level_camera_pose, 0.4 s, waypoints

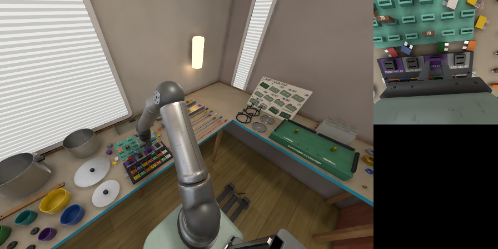R -272 712 531, -11 98 14, 77 0 64, 26. Base. Camera 773, 0 68 73, 100 0 0
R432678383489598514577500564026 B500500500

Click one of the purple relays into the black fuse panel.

R432683383490599513577499564000
